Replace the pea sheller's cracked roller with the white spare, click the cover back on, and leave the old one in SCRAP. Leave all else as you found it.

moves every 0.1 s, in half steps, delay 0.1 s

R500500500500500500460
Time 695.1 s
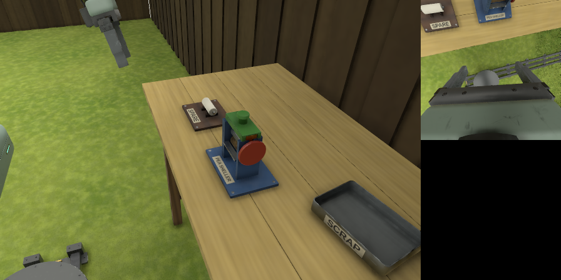C537 R453564410527595484520478405105e369480367

R511504500501502497460
R530510498501506493464
R557518495503512488500
R579526491507518482500
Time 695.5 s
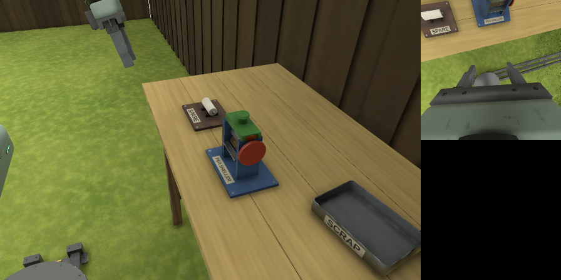C537 R460566410531594484514479403054e375482365

R594530489508522479500
R598532489510524478500
R599532491509522476500
R598532489507522475500
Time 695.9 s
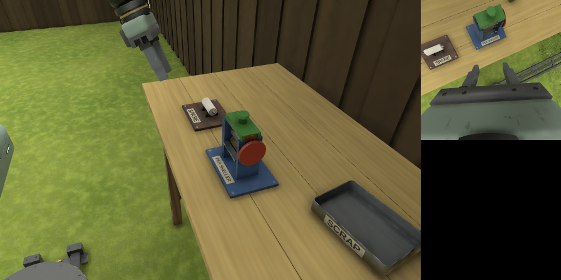C537 R483574407544588483492485401054e391488363

R598534489507522477500
R598536489509522476500e566540506
R597536487508524474500
R593538487509522476500
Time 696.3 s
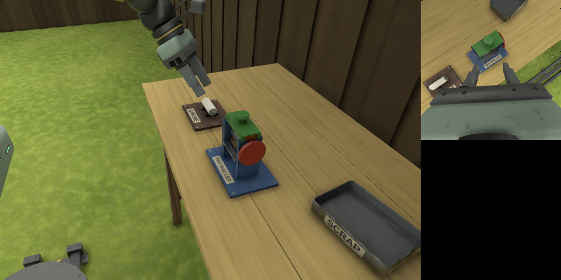C537 R502582405554582480475493403054e405497365

R576536488506518480500
R553528487504514485500
R530516493502508490500
hold
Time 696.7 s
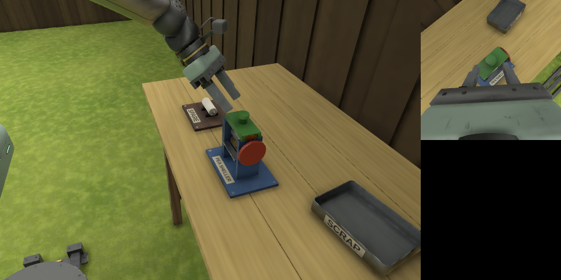C537 R515588402561576476464500407054e413503368

hold
R500500500
hold
R502502499
R509512496
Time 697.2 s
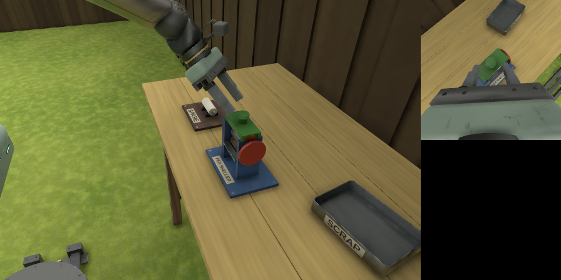C537 R515588402561576477464500407054e414504368

R519524494
R523530492
R522528490502502499500
R518524492
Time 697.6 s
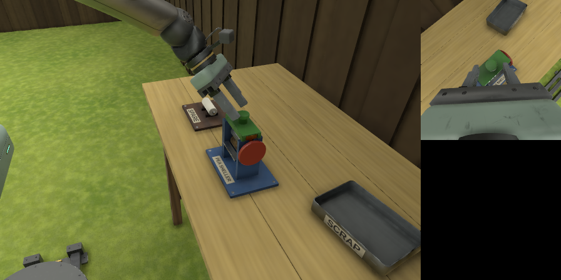C537 R519594401561576477464500407054e418508368

R515516495500500500500
R507508497
hold
hold
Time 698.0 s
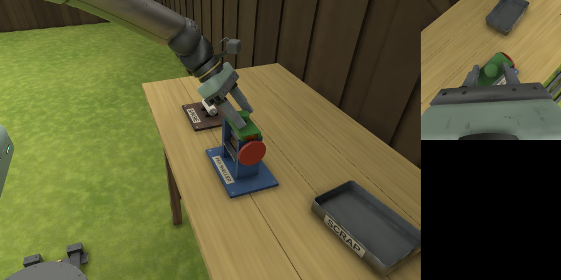C537 R521596400561576477464500407054e420510368

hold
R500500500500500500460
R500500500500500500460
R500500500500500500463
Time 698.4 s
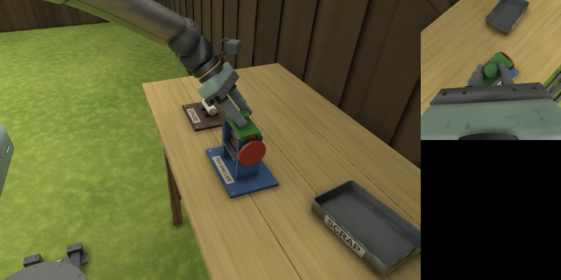C537 R521596400561576477464500407028e420510368

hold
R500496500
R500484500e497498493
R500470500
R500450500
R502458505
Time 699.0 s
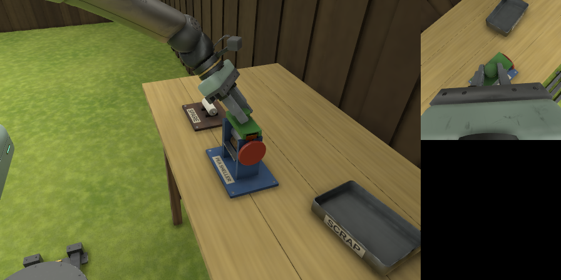C537 R521592400561576477464500407028e418508367

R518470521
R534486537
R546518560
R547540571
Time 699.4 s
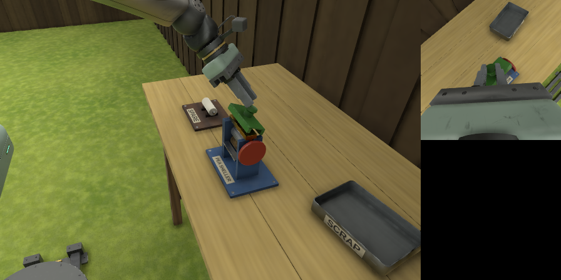C537 R528588408561576477464500407000e423513372

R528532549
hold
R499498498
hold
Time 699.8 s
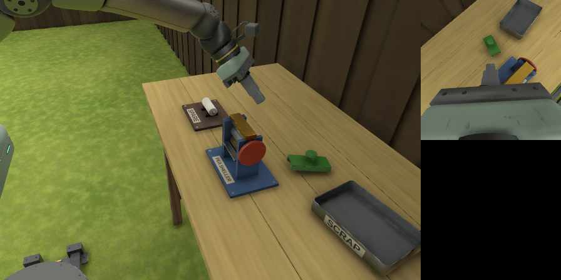C537 R532592414561576476464500407000e427519377

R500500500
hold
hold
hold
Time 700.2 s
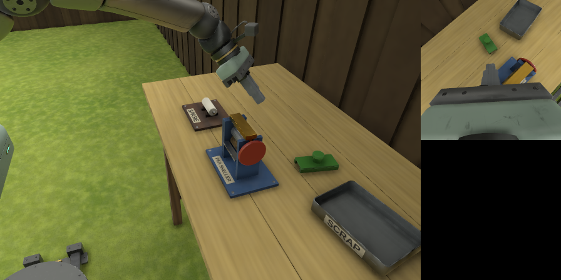C537 R532592414561576477464500407000e427519377

R495500498504504500540
R490500493512508501540
R484498489521512502540
R478498486527516501516
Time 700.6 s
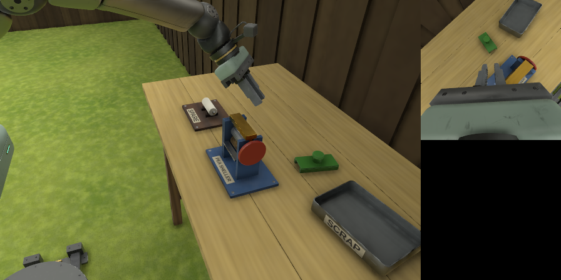C537 R530592413559578480459508409040e425517374

R474500485529520502500
R474498485529520502500
R476500485529520502500
R476500485529518502500
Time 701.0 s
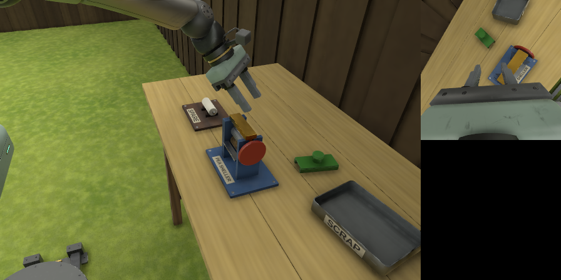C537 R525592410556582488447525419046e421512367

R476502485530518504500
R475502483529520502500
R475504483529520502500
R478506486529518502500
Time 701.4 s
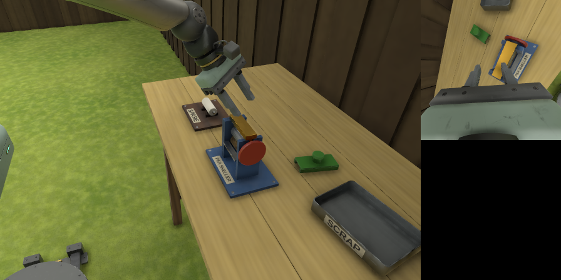C537 R519592406554584499436541435046e416508361

R480512485530518504500e487496462
R485518487530520504500e491500465
R494524492531520501500e497504473
R504528498529518500500
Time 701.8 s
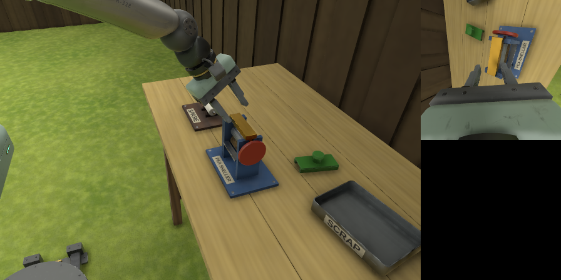C537 R515595403553584511427552457046e414507354

R512528501522514501500
R515526504516510502500
R516524506509506500500
R514522507
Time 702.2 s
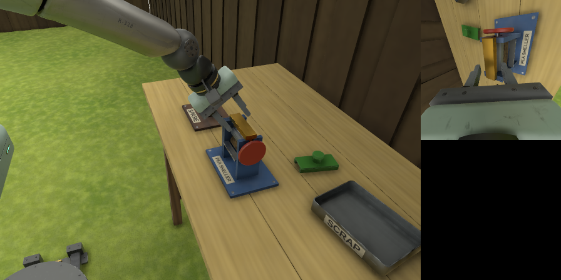C537 R518601404554582518423557473046e418511352

R509514505
hold
hold
hold
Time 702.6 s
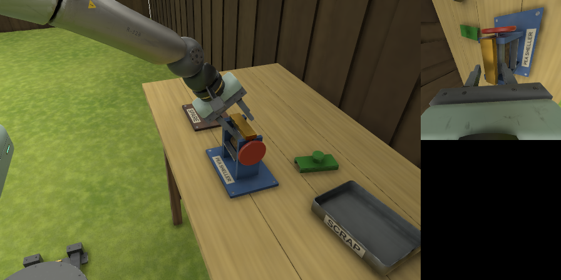C537 R519603404554582518423557473046e419512353

R500500500500500500460
R500500500500500500460
R500500500500500500468
hold
R500496500
R500482500
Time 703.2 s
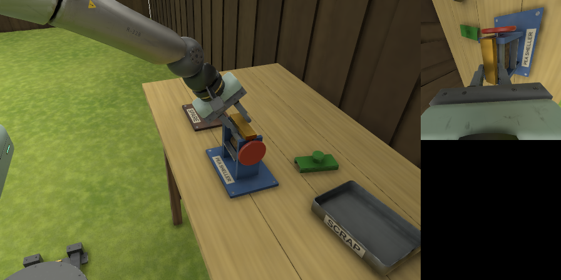C537 R519603404554582518423557473030e419512353

R502464499
R505450498
R515446494
R542456477
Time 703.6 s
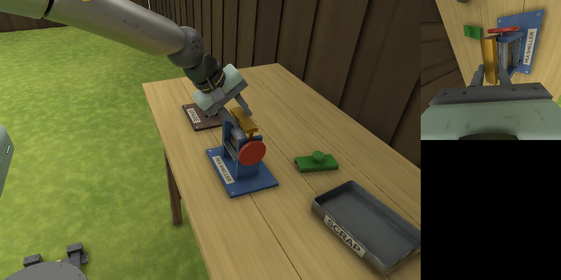C537 R520596404554582519422557473030e417511351

R566472457
R576498440
R569516428
R554536419
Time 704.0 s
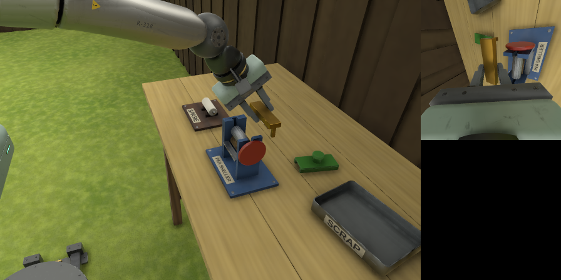C537 R534592394554582519422557473030e424522345

R538550418e520560456
R520564421e513552455
R509576426
R499584439
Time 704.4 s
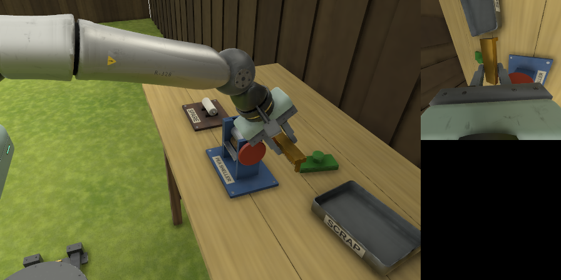C537 R542605376554582519422557473030e427534336

R494590452
R493582470
R494568487
R497546497
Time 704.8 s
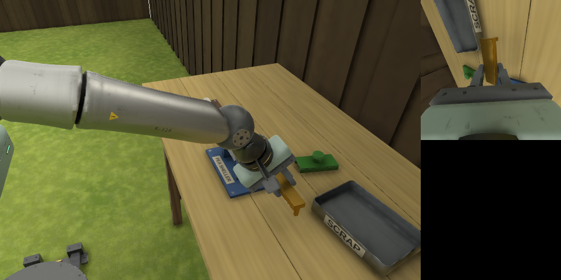C537 R541624367554582519423557473030e429542332

R498526501
R500510500
hold
hold
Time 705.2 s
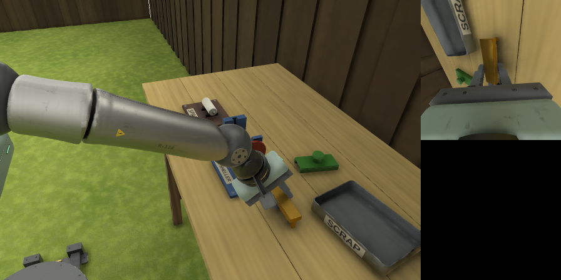C537 R541629367554582519423557473030e430544332

R500502500500500500512
hold
hold
hold
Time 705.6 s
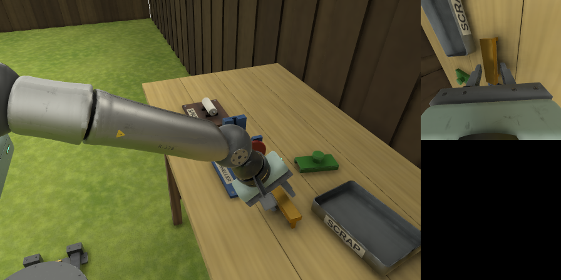C537 R541630367554582519423558473042e430544332

R497496499
R489484496
R478466495
R462444497
R450426505
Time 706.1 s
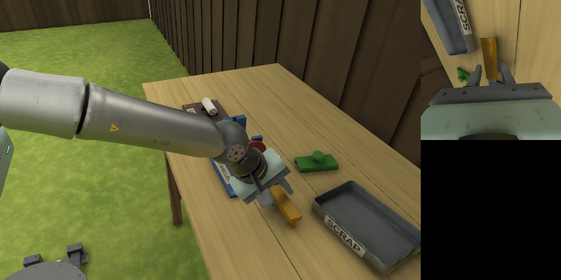C537 R536622366554582519423558473042e425536330

R441420520
R441424535e452424506
R444430551
R447442563
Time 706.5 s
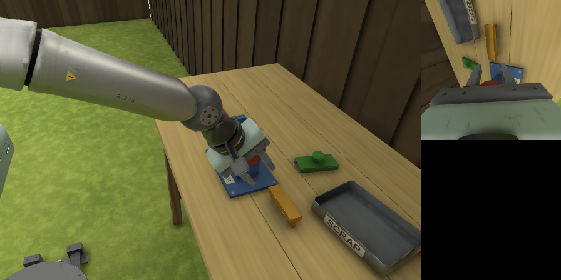C537 R524607371555582518423558473042e415518332

R452460580
R462482591
R480510594
R497534587
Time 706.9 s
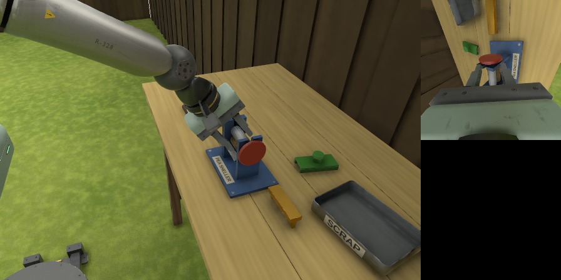C537 R515600390555582519423558473042e413509346

R512546562
R520544535
R520536515
R515526509
